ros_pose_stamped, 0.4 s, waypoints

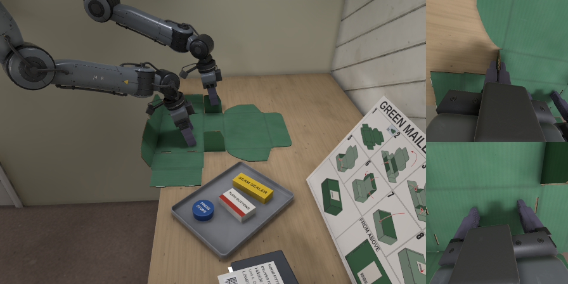R 479 -34 838, 29 4 -96, 13 -99 0, 80. L 569 128 872, 18 -8 -98, -2 -100 7, 7. Base. Camera 541 -924 1455, 1 80 -59, 100 -4 -3
right_pose: {position: {x: 0.4787, y: -0.0338, z: 0.8382}, orientation: {x: -0.987, y: -0.063, z: -0.146, w: 0.010}}
right_gripper: {position: 0.0800}
left_pose: {position: {x: 0.5694, y: 0.1280, z: 0.8721}, orientation: {x: 0.995, y: -0.006, z: 0.089, w: 0.037}}
left_gripper: {position: 0.0067}
base: {forward: 0.0000, left: 0.0000, turn_left: 0.000}

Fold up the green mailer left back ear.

right_pose: {position: {x: 0.4738, y: -0.0346, z: 0.8272}, orientation: {x: -0.987, y: -0.069, z: -0.143, w: 0.014}}
right_gripper: {position: 0.0798}
left_pose: {position: {x: 0.5347, y: 0.1271, z: 0.8830}, orientation: {x: 0.994, y: -0.013, z: 0.108, w: 0.013}}
left_gripper: {position: 0.0056}
